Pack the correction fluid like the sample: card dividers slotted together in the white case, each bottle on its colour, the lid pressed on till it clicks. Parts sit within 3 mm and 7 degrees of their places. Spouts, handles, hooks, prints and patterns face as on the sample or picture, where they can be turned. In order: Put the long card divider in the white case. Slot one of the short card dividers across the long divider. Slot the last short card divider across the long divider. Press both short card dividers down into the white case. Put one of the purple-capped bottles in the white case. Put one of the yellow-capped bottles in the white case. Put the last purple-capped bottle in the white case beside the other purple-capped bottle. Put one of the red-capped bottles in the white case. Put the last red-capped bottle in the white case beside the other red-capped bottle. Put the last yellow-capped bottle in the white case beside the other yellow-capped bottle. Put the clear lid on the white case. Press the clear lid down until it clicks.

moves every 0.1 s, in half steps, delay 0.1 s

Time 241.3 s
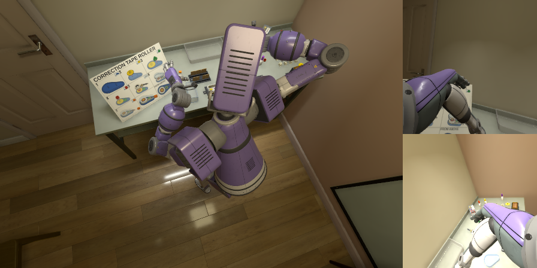C568 R572682469452562563584512553096t515488623i521606624m504606625r487607622e635636387 L480698421523559577572543446096t515512623i521394624m504394625r487393622e455736329

hold
B500499499
B499496496
B498492492
B497488488
B496485484
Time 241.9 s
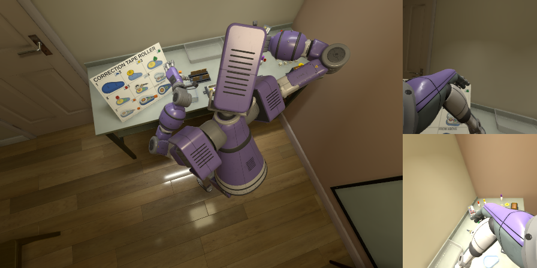C568 R573682470453562563585511552096t515488623i521606624m504606625r487607622e637636387 L481698422523559577572543445096t515512623i521394624m504394625r487393622e456736331

B496481480
B495478477
B494474473
B493472470
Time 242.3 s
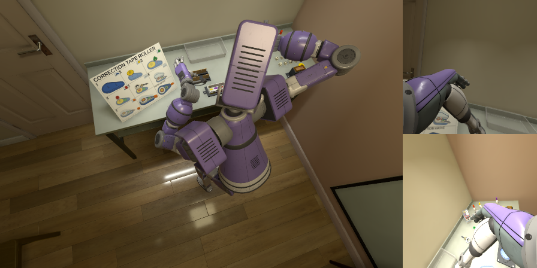C568 R590682471457562566588511547096t515488623i521606624m504606625r487607622e647636385 L495698429528559576568543441096t515512623i521394624m504394625r487393622e464736339

B492469467
B491466465
B491465463
B491464462
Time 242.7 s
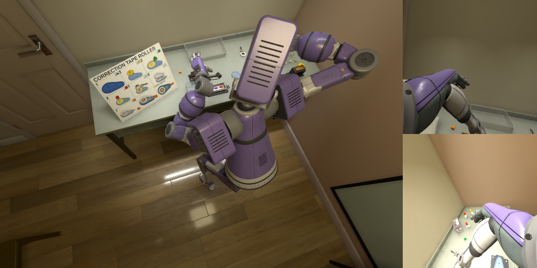C568 R616682472463562570592511538096t515488623i521606624m504606625r487607622e665636381 L518698439535559573563543435096t515512623i521394624m504394625r487393622e478736352

B491462461
B490461459
B490461458
B490461459
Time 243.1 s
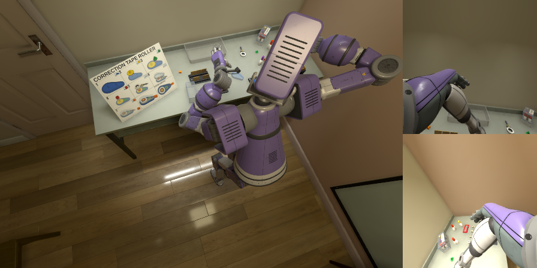C568 R648682470472562573596511527096t515488623i521606624m504606625r487607622e686636373 L546698448543559568555543428096t515512623i521394624m504394625r487393622e497736367

B490461460
B490461460
B490463461
B490464462
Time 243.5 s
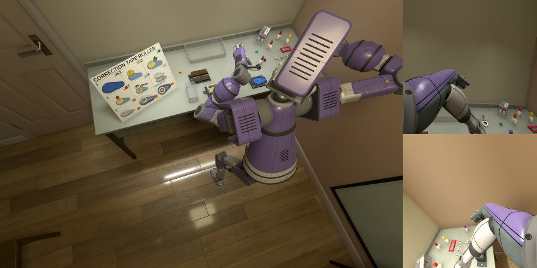C568 R680682463480562576598512516096t515488623i521606624m504606625r487607622e706636363 L577698454551559562546543422096t515512623i521394624m504394625r487393622e518736379

B491466464
B492468466
B493471470
B494474473
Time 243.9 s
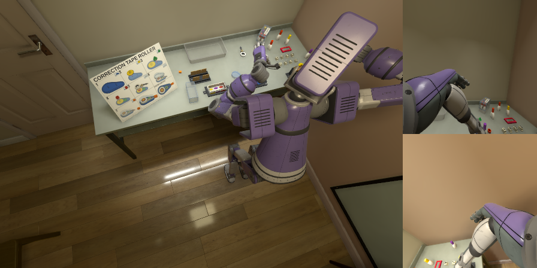C568 R708682454489562578599512505096t515488623i521606624m504606625r487607622e723636351 L605698456557559557537543418096t515512623i521394624m504394625r487393622e538736388

B495477476
B495480479
B496484483
B497487486
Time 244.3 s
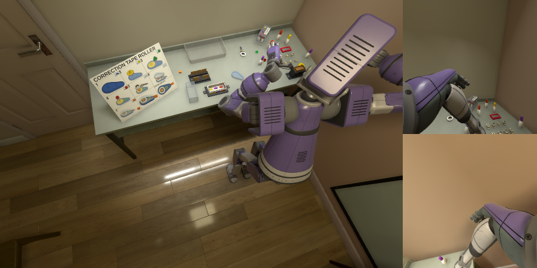C568 R727682446494562579599512498096t515488623i521606624m504606625r487607622e734636343 L624698455561559552531543415096t515512623i521394624m504394625r487393622e552736392

B498491491
B499495495
hold
hold
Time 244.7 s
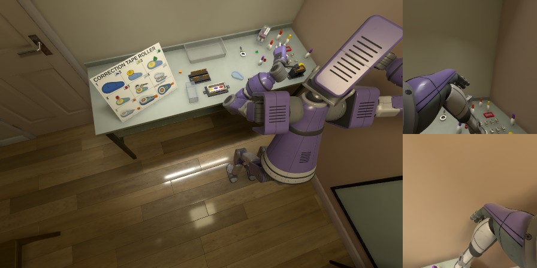C568 R734682442497562579599512495096t515488623i521606624m504606625r487607622e739636339 L631698455563559550528543414096t515512623i521394624m504394625r487393622e558736394

hold
hold
hold
hold
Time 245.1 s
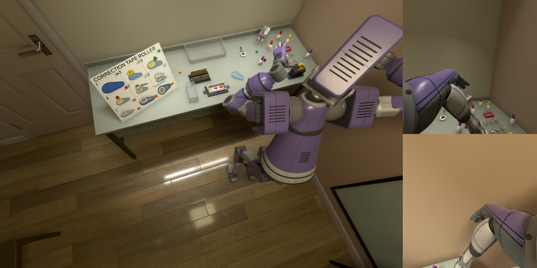C568 R734682442497562579599511495096t515488623i521606624m504606625r487607622e738636339 L631698455563559550528543414096t515512623i521394624m504394625r487393622e558736394

Li501500500r500507501
Li502500500m501500500r500533498
Lm502500500r502561474
Lr502553453
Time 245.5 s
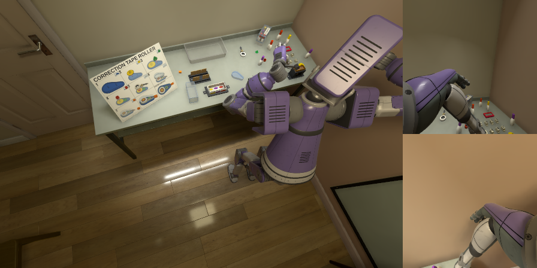C568 R734682442497562579599511495096t515488623i521606624m504606625r487607622e739636339 L631698455563559550528543414096t515512623i523395624m505394625r487418621e558736394

Li501500500r504527452
Lr501506475
hold
Lr500500495
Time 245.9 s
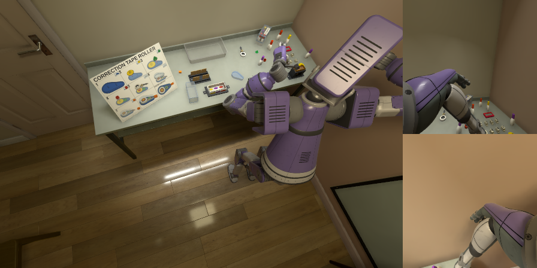C568 R734682442497562579599511495096t515488623i521606624m504606625r487607622e739636339 L631698455563559550528543414096t515512623i524395624m506394625r490460571e558736394

R499512504496498501500 L490500507497498500500t500495501i500508501m500505500
R494536514486496503500 L469504523490492501500t500490501i500514501m500511500
R487572524473492507500 L435506543479484501500t500489501i500513500m500512500
R479612530456488513500 L397508561465478502500t500487500i500511500m500512500
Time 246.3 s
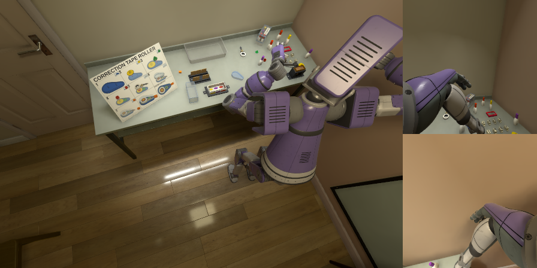C568 R733687444494567574599513496096t515488623i521606624m504606625r487607622e739637341 L627698458561562550531539413085t515505624i524406626m506402625r490460566e557735395

R473636524449486517500 L370512560458482500500t500488500i500512500m500512500e445460519
R470652510446486520500 L354520542455490500500t500488500i500513500m500512500e425460502
R470646493451488521500 L354524513459504502500t500487500i500512500m500512500
R469648475451488524500 L354522491466516503500t500489500i500512500m500512500
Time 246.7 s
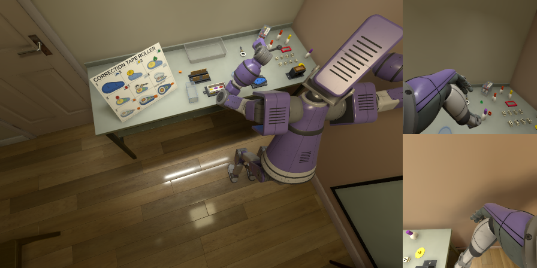C568 R727717446478587544597525499096t515488623i521606624m504606625r487607622e746646360 L599702468556575534540512409055t515490624i524422625m506417625r490460566e547728397

R470640462452492526500 L367514469477526500500t500490500i500512500m500512500
R470640448452494526500 L375502452492532497500t500491500i500511500m501512500
R467632436453494527500 L397494448500532494500t500490500i500506500m501510500
R466630424455496528500 L416494454501526496500t500491500i500503500m500505500
